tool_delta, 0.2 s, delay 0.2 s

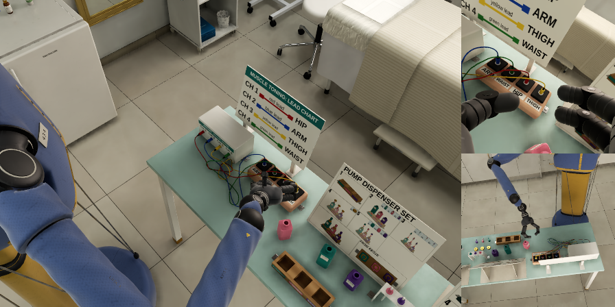R 178 1282 815, 42 60 68, 91 -26 -33, 45, tips 0 -35 159, 15 33 160, -15 33 160. Base. Camera 2337, 0 80 60, 100 0 0

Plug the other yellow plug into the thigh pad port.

R503499475524483485499t500500500i500500500m500500500 B500500500
